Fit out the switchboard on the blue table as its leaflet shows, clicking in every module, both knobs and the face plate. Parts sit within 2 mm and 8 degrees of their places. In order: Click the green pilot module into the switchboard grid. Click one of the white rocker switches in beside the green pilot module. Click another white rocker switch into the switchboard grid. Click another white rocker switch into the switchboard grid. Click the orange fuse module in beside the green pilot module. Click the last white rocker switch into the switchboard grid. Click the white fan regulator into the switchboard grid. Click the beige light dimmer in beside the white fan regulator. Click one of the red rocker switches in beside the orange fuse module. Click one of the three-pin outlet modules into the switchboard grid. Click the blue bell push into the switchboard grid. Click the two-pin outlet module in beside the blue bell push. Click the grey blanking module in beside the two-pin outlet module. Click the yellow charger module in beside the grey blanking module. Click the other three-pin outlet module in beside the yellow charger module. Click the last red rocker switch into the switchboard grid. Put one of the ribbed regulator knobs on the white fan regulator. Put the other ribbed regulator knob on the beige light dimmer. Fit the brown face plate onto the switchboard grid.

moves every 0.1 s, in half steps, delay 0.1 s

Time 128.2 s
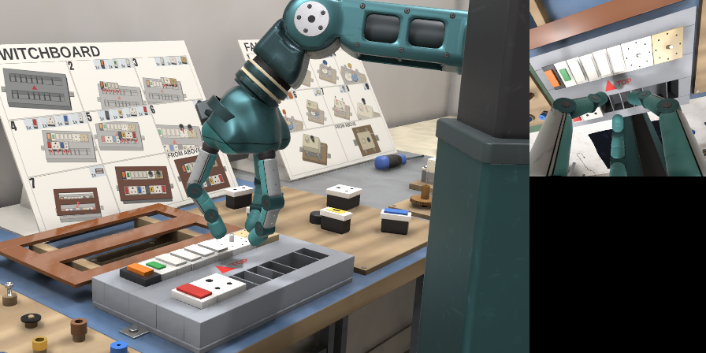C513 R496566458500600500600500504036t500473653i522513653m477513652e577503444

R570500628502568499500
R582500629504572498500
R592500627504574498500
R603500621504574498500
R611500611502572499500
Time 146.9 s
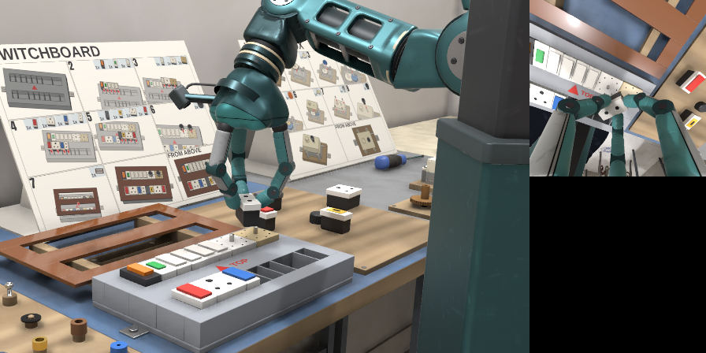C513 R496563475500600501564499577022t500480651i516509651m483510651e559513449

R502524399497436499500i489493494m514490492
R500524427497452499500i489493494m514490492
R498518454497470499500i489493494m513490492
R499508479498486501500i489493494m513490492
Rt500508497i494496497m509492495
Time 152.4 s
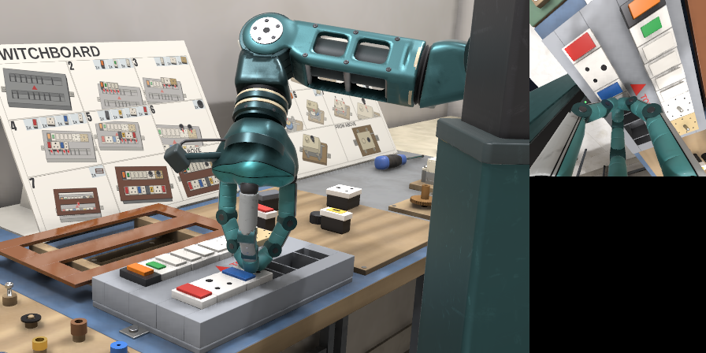C513 R498573450500600500516500599000t500493652i506504653m494504653e563513446

R498518501
R498506501t500515489i479488482m522487482
R498490501t500495497i500500495m500500495
R498466505500496504500t500481500i516509500m484509500
R501448515501492511500t500481501i517510501m483510501
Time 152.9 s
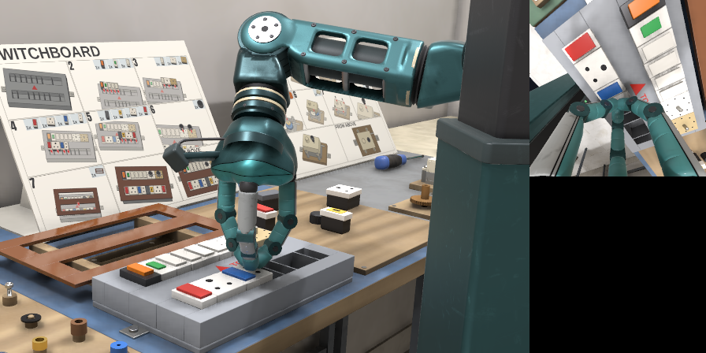C513 R498572450501600500516500599000t500491650i507504650m493504650e563513446

R508456536504480522500
R512474557512466534500t500495501
R512484576525454543500
R511486592540446545500
R510486599552442539500
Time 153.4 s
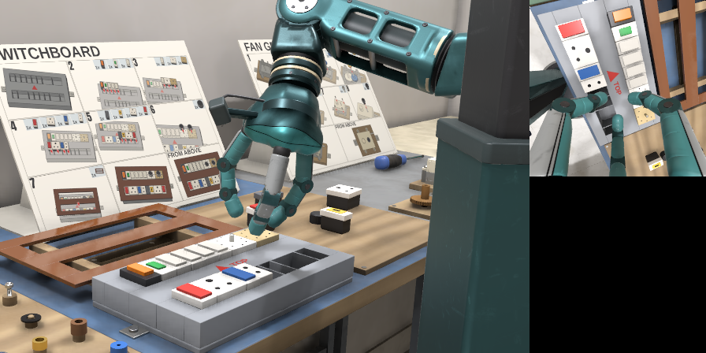C513 R499563466468594511486484598037t500473652i523513652m477513652e570513441

R511488601561442526500
R509490602569446509500
R509492602571448495500
R507494603566446480500
R506498606560446464500
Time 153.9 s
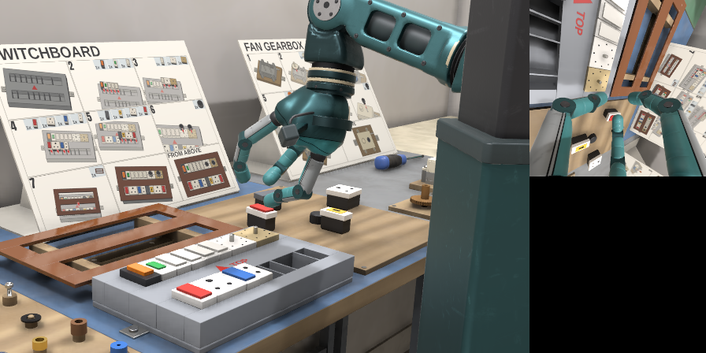C513 R502560492449578536446439557037t500473652i523513652m477513652e571512439

R504502609550444452500
R503504607539442443500
R502506610524436435500
R502510610511430430500
R502512610496424431500
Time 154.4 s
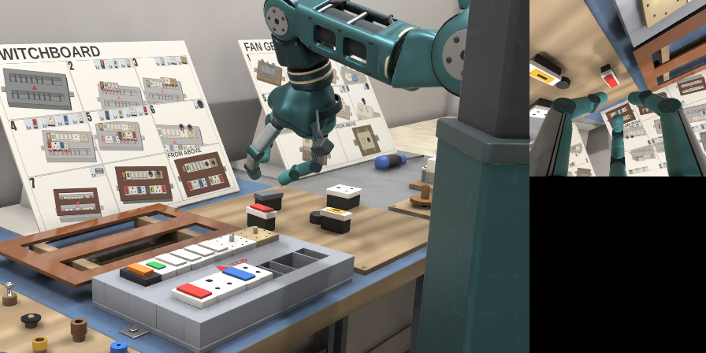C513 R504562520469588535405468498037t500473652i523513652m477513652e553512455

R503516607484422434500
R503526598477426447500
R500538584473434458500
R501536562475448472500
R500524542482464482500
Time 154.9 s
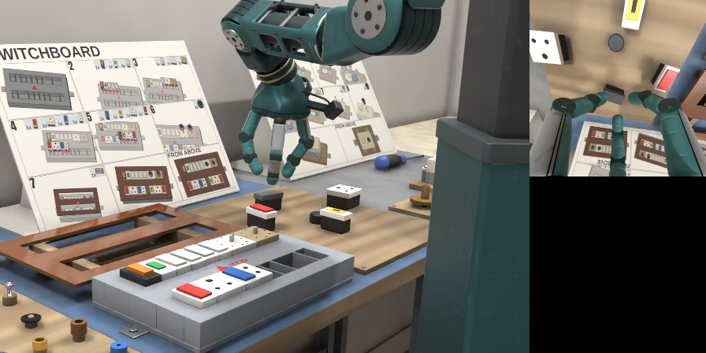C513 R505569540496600507415500447037t500473652i523513652m477513652e537505475

R500512522489480492500
R498504510
hold
hold
hold
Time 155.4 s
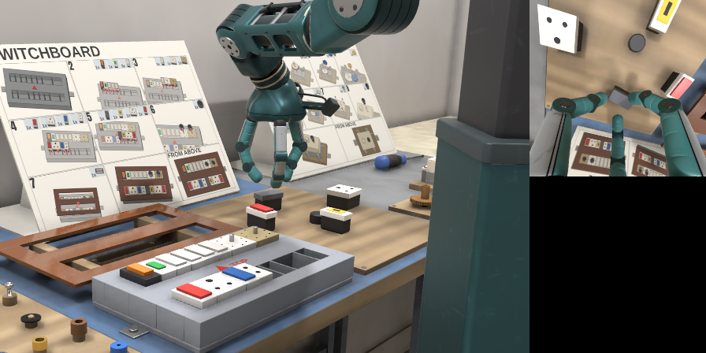C513 R506571544501600499423500436037t500473652i523513652m477513652e532499483

R501510502503502501500
R503520501503504501500
R503526501
R501524502t500503500i498499500m502499500
R501520502t500505500i497498500m504498500
